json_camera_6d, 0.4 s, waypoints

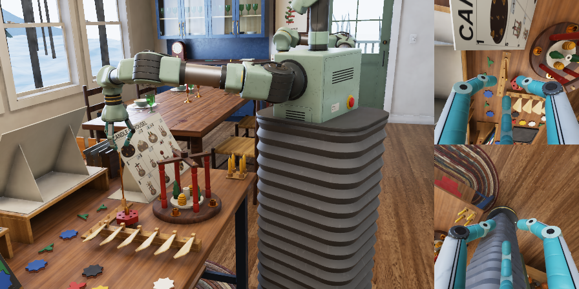R 303 -250 1823, 3 95 30, 96 6 -29, 44, tips 0 -30 146, 26 15 147, -26 15 147. L -359 -2 1429, 3 95 30, 93 -14 34, 40, tips 0 28 147, 24 -14 146, -24 -14 147. Base. Camera 672, -3 -95 -30
{"right": {"position": [0.303, -0.250, 1.823], "rotation": [0.292, -0.293, 0.911, 0.956, 0.057, -0.288], "gripper": 0.044, "thumb": [0.000, -0.030, 0.146], "index": [0.026, 0.015, 0.147], "middle": [-0.026, 0.015, 0.147]}, "left": {"position": [-0.359, -0.002, 1.429], "rotation": [-0.363, -0.272, 0.891, 0.931, -0.139, 0.337], "gripper": 0.040, "thumb": [0.000, 0.028, 0.147], "index": [0.024, -0.014, 0.146], "middle": [-0.024, -0.014, 0.147]}, "base": [0.000, 0.000, 0.000]}

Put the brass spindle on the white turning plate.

{"right": {"position": [0.303, -0.250, 1.822], "rotation": [0.292, -0.295, 0.910, 0.956, 0.057, -0.288], "gripper": 0.044, "thumb": [0.000, -0.030, 0.146], "index": [0.026, 0.015, 0.146], "middle": [-0.026, 0.015, 0.147]}, "left": {"position": [-0.363, 0.007, 1.432], "rotation": [-0.357, -0.274, 0.893, 0.934, -0.131, 0.333], "gripper": 0.041, "thumb": [0.000, 0.027, 0.147], "index": [0.024, -0.014, 0.146], "middle": [-0.025, -0.014, 0.147]}, "base": [0.000, -0.001, -0.001]}
